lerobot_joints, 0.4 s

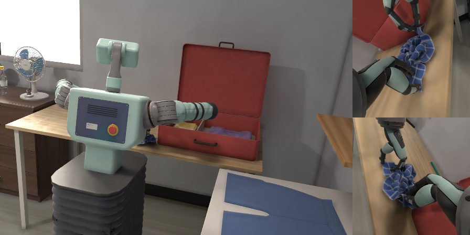R joints 81 54 -78 129 64 -79 92, 436 -50 68, 0 0 -100, 84 54 0, 0, tips 12 36 102, 15 48 104, 4 48 104. L joints 83 58 -93 124 50 -56 82, 443 78 16, 0 0 -100, -76 64 0, 26, tips 13 -20 104, 18 -59 105, 4 -59 105. Torso joints 188. Base. Camera -1212 -583 748, 93 21 -31, 25 -97 8
{"right_j1.pos": 80.7, "right_j2.pos": 53.7, "right_j3.pos": -78.4, "right_j4.pos": 128.9, "right_j5.pos": 63.7, "right_j6.pos": -79.1, "right_j7.pos": 92.5, "right_grip.pos": 0, "right_thumb_x.pos": 11.6, "right_thumb_y.pos": 36.3, "right_thumb_z.pos": 101.9, "right_index_x.pos": 14.7, "right_index_y.pos": 47.6, "right_index_z.pos": 104.4, "right_middle_x.pos": 3.7, "right_middle_y.pos": 48.2, "right_middle_z.pos": 104.3, "left_j1.pos": 83.4, "left_j2.pos": 58.2, "left_j3.pos": -92.8, "left_j4.pos": 124.4, "left_j5.pos": 50.1, "left_j6.pos": -56.4, "left_j7.pos": 82.3, "left_grip.pos": 32, "left_thumb_x.pos": 12.6, "left_thumb_y.pos": -20.1, "left_thumb_z.pos": 104.0, "left_index_x.pos": 17.6, "left_index_y.pos": -58.6, "left_index_z.pos": 105.4, "left_middle_x.pos": 3.7, "left_middle_y.pos": -59.0, "left_middle_z.pos": 104.8, "t1.pos": 187.7, "forward.pos": 0.0, "left.pos": 0.0, "turn_left.pos": 0.0}

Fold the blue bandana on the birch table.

{"right_j1.pos": 80.7, "right_j2.pos": 53.7, "right_j3.pos": -78.4, "right_j4.pos": 128.9, "right_j5.pos": 63.7, "right_j6.pos": -79.1, "right_j7.pos": 92.5, "right_grip.pos": 0, "right_thumb_x.pos": 15.9, "right_thumb_y.pos": 56.5, "right_thumb_z.pos": 91.5, "right_index_x.pos": 16.9, "right_index_y.pos": 30.7, "right_index_z.pos": 96.6, "right_middle_x.pos": 4.1, "right_middle_y.pos": 40.8, "right_middle_z.pos": 100.7, "left_j1.pos": 82.9, "left_j2.pos": 58.1, "left_j3.pos": -92.8, "left_j4.pos": 124.2, "left_j5.pos": 49.5, "left_j6.pos": -56.3, "left_j7.pos": 82.3, "left_grip.pos": 33, "left_thumb_x.pos": 12.6, "left_thumb_y.pos": -19.7, "left_thumb_z.pos": 103.8, "left_index_x.pos": 17.8, "left_index_y.pos": -59.1, "left_index_z.pos": 105.4, "left_middle_x.pos": 3.7, "left_middle_y.pos": -59.0, "left_middle_z.pos": 105.8, "t1.pos": 187.6, "forward.pos": 0.0, "left.pos": -0.1, "turn_left.pos": 0.0}
